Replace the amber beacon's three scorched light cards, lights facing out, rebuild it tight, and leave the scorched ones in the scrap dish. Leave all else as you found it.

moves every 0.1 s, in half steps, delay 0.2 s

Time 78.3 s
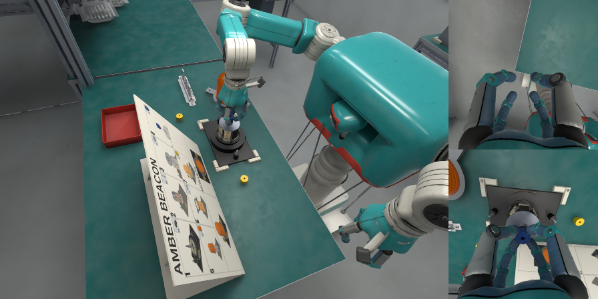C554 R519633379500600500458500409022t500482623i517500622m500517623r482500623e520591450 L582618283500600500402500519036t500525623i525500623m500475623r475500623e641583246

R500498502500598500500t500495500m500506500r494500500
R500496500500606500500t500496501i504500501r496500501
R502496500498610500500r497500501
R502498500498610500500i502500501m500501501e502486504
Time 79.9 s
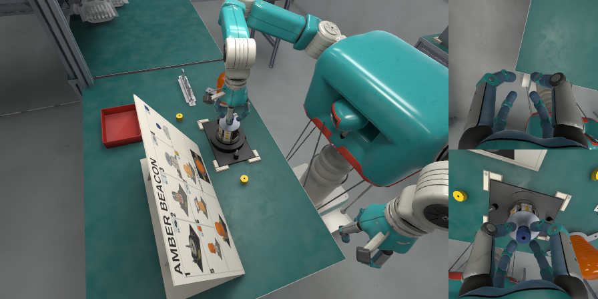C554 R519633379500600500540500592035t500476623i524500623m500524623r476500623e521582451 L582618283500600500402500519036t500525623i525500623m500475623r475500623e641582246

R502496502500610502500
R502496500500610500500
R502496500498610500500
R502498500500610500500
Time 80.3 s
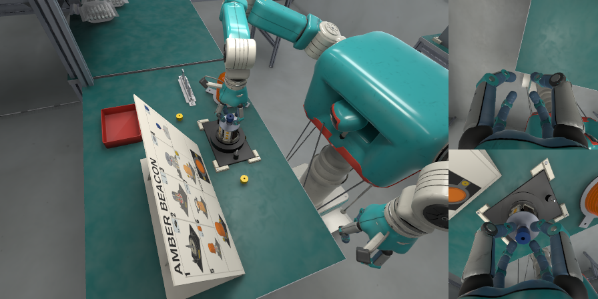C554 R519633379500600500594500534035t500476623i524500623m500524623r476500623e522579451 L582618283500600500402500519036t500525623i525500623m500475623r475500623e641583246

R502498502500608500500
R502498500500608502500
R502496500500610502500
R502496500500608500500e506482498
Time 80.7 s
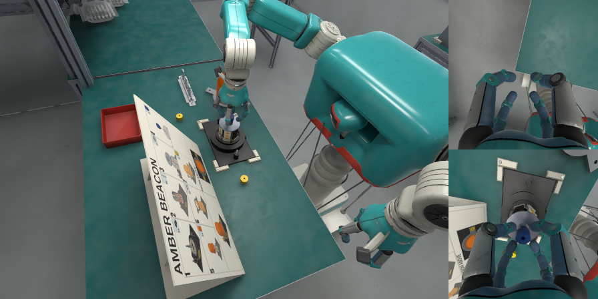C554 R519633379500600500590500456035t500476623i524500623m500524623r476500623e523576451 L582618283500600500402500519036t500525623i525500623m500475623r475500623e641583246

R502498502500592500500
R502498502498570500500
R502496500500540500500
hold
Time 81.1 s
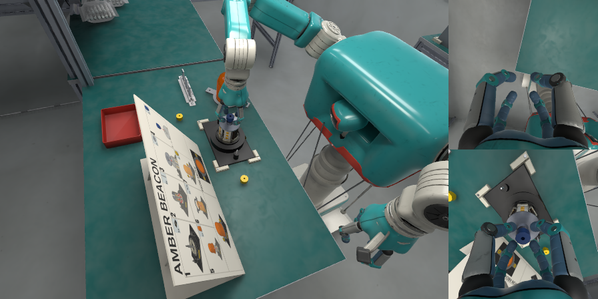C554 R519633379500600500543500410035t500476623i524500623m500524623r476500623e524573451 L582618283500600500402500519036t500525623i525500623m500475623r475500623e641582246

R502498500500502500500
hold
R500498502t500504500i496500500m500495500r504500500
R500496502500494500500t500505500i495500500m500494500r505500500
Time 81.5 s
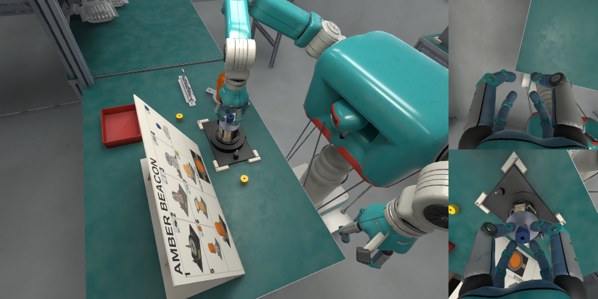C554 R519633379500600500536500407035t500476623i524500623m500524623r476500623e524573451 L582618283500600500402500519036t500525623i525500623m500475623r475500623e641583246

R502496502500488500500t500505500i495500500m500494500r505500500
R502498500500480500500t500505500i495500500m500494500r506500500
R502498500500472500500t500501500i497500499m500497499r503500499
R502496500500456500500t500505498i492500497m500492497r508500497
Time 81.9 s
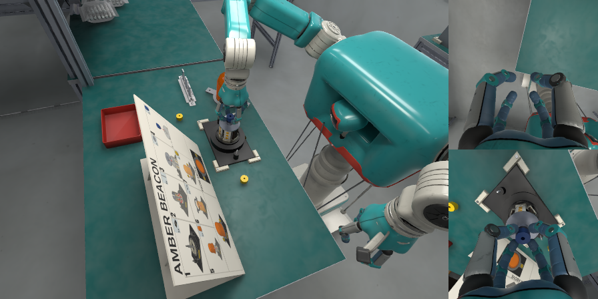C554 R519633379500600500544500410024t500481623i519500623m500518624r481500623e524574451 L582618283500600500402500519036t500525623i525500623m500475623r475500623e641582246

R502496502500438500500t500506497i491500496m500490495r509500496
R502496500500416500500t500505498i494500498m500492497r507500497
R502496500500398500500m500493497e498506502
R502496500500390500500i495500498
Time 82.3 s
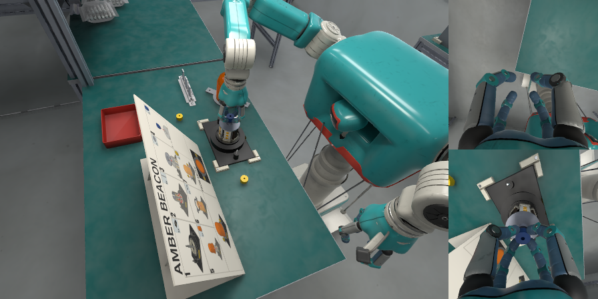C554 R519633379500600500579500438020t500483623i516500622m500516623r483500623e523576451 L582618283500600500402500519036t500525623i525500623m500475623r475500623e641582246

R502496502500388500500
R502496500500386500500
R502496500500386500500
R502496500500386500500
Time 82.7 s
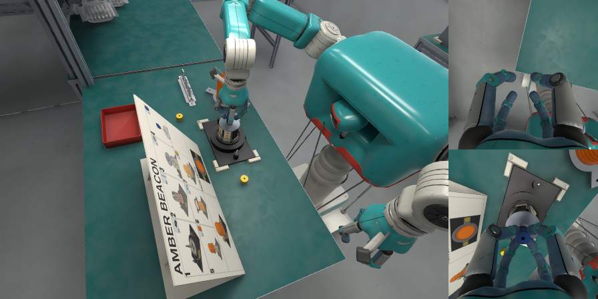C554 R519633379500600500599500516020t500483623i517500623m500516623r483500623e522578451 L582618283500600500402500519036t500525623i525500623m500475623r475500623e641583246

R502496500500388500500
R502496500500386500500
R502496500500386500500e498508500
R502496500500388500500
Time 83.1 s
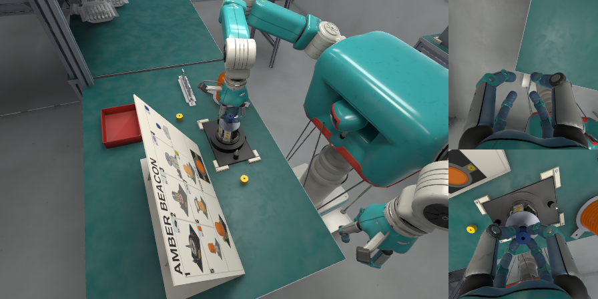C554 R519633379500600500554500584020t500483623i517500623m500516623r483500623e521582451 L582618283500600500402500519036t500525623i525500623m500475623r475500623e641583246

R502496500500386500500t500505498i492500497m500491496r507500497
R502496500500386498500t500504498i493500497m500492496r506500497
R502496500502386500500i494500498m500493497r506500498
R502496500502388500500i494500497m500492496r506500497
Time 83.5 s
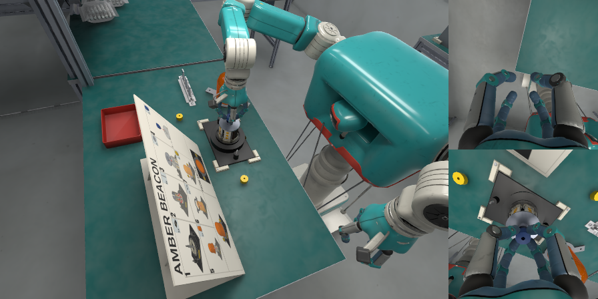C554 R519633379500600500474500597020t500483623i516500623m500516623r483500623e521584451 L582618283500600500402500519036t500525623i525500623m500475623r475500623e641583246

R502496500500388500500m500493497r506500498e498508500
R502496500500386498500
R502496502500386500500
R502496500500386500500
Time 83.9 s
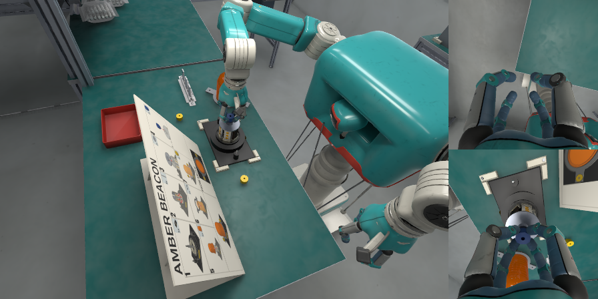C554 R519633379500600500411500546020t500483623i516500622m500516623r483500623e520587451 L582618283500600500402500519036t500525623i525500623m500475623r475500623e641582246

R502496500500386500500
R502496502502388500500
R502496502502388500500e498502498
R502496502500388500500
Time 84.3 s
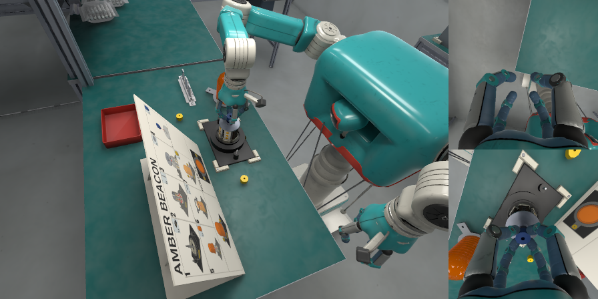C554 R519633379500600500406500465020t500483623i516500622m500516623r483500623e520590451 L582618283500600500402500519036t500525623i525500623m500475623r475500623e641582246

R502496502500390500500
R502496502500406500500
R502496502502428500500
R502496502502458500500
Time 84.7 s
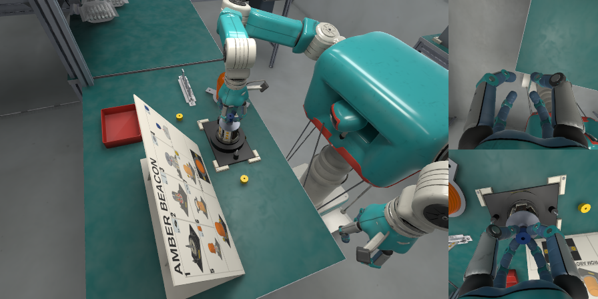C554 R519633379500600500458500409020t500483622i516500622m500516623r483500623e519591451 L582618283500600500402500519036t500525623i525500623m500475623r475500623e641583246

hold
Ri493500497m500491496r508500496
Rt500505498i492500497m500490495r509500496
Rt500504498i493500497m500492496r507500496
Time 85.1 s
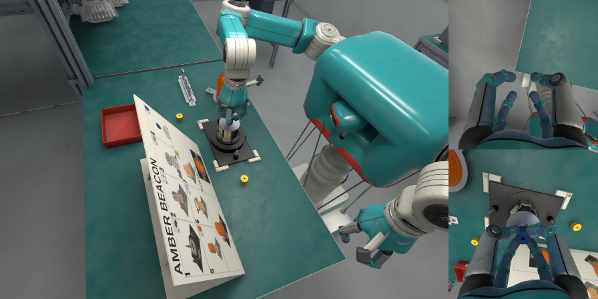C554 R519633379500600500475500403020t500483622i516500622m500516623r483500623e519592450 L582618283500600500402500519036t500525623i525500623m500475623r475500623e641583246

R502496502500506500500t500501499i498500499m500497499r502500499
R502496502500514500500t500499500i501500500m500501500r499500500
R502496500500524500500t500498500i502500500m500502500r498500500
R502496500500536500500t500496500i504500500m500503500r496500500
R502496500498560500500t500495500i505500500m500504500r495500500
